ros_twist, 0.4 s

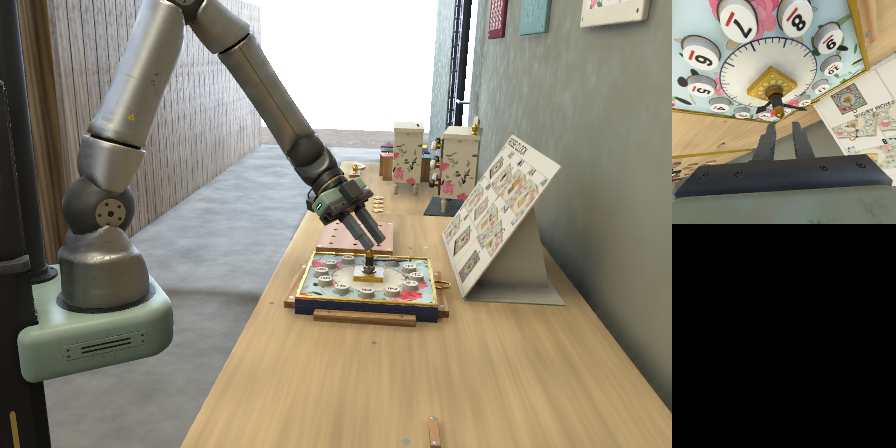R 497 -157 108, 31 -66 -68, 95 26 18, 23. Base. Camera -126 -1064 453, 49 83 -28, 86 -51 3

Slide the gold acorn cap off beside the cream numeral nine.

twist: {linear: {x: 0.005, y: -0.003, z: -0.016}, angular: {x: -0.66, y: 0.15, z: 0.34}}
gripper: {position: 0.023}
cmd_vel: {linear: {x: 0.000, y: 0.000}, angular: {z: 0.000}}
